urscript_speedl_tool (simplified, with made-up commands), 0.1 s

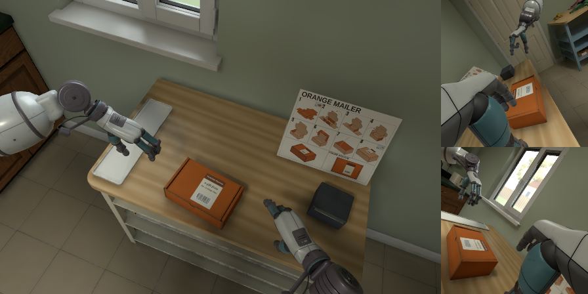R 195 810 301, -16 86 48, -27 -50 82, 68, tips 21 -2 153, 21 118 155, 9 54 93. L -214 809 523, 19 98 -4, -96 20 21, 74, tips 21 -10 154, 30 -105 155, 6 -105 155. Base. Camera 1823, 5 82 57, 100 -6 0

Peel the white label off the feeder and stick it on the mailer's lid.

right: speedl(in_tool([0.000, 0.000, 0.000, 0.00, 0.00, 0.00]), a=5)
right: rq_move(111)
right: set_thumb([0.000, 0.000, 0.000])
right: set_index([0.000, 0.000, 0.000])
right: set_middle([0.000, 0.000, 0.000])
left: speedl(in_tool([-0.019, 0.075, -0.042, 0.12, -0.03, -0.08]), a=5)
left: rq_move(95)
left: set_thumb([0.000, 0.000, 0.000])
left: set_index([0.000, 0.000, 0.000])
left: set_middle([0.000, 0.000, 0.000])
set_base([0.000, 0.000, 0.00])
